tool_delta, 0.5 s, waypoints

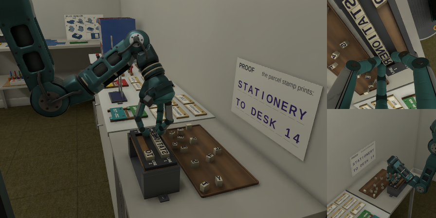R -18 337 642, -1 100 -1, -74 0 67, 18, tips 0 -11 153, 26 15 154, -9 5 152. Base. Camera 1173, 0 39 92, 100 0 0

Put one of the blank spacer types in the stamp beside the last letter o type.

R501500423500500500502t500500500i503502499m500500500 B500500500
